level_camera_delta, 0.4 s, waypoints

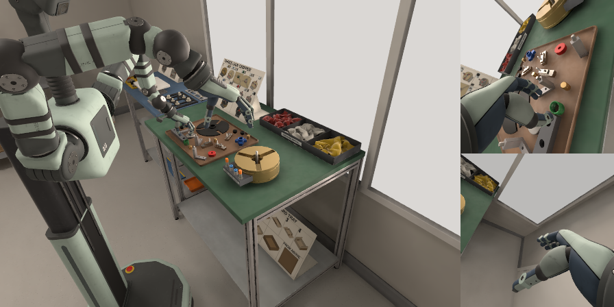R -29 304 603, 0 100 0, 100 0 6, 81, tips 13 -10 103, 18 89 104, 3 89 105, -11 90 102. L -280 696 1289, 0 100 0, -100 0 -6, 40, tips 12 -13 104, 20 -65 105, 5 -66 105, -8 -34 56. Base. Camera 762, -4 54 84, 100 7 0

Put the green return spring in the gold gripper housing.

R500500499 L499542498499499501501t500500500i500500500m500500500r500500500 B500500500
